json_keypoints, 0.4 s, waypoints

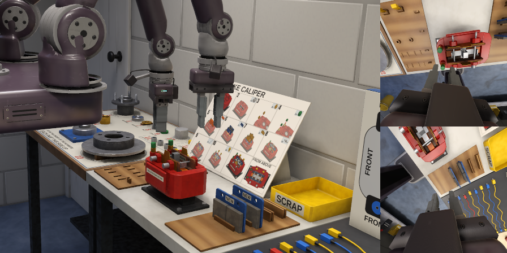R 393 -189 256, -1 0 -100, 94 -34 -1, 28. L 402 57 186, 0 0 -100, -32 -95 0, 28. Base. Camera -314 -1185 557, 53 81 -25, 84 -54 4
{"right": {"points": [394.1, -189.6, 375.9, 370.9, -181.3, 256.1, 415.5, -197.5, 255.7]}, "left": {"points": [401.5, 56.7, 306.2, 394.4, 34.4, 186.1, 409.6, 79.7, 186.3]}, "base": [0.0, 0.0, 0.000]}

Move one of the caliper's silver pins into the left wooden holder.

{"right": {"points": [394.0, -189.9, 375.9, 370.9, -181.5, 256.1, 415.5, -197.8, 255.7]}, "left": {"points": [363.0, 27.1, 282.5, 361.9, 2.8, 162.6, 364.4, 50.6, 162.5]}, "base": [-0.2, 0.0, 0.000]}
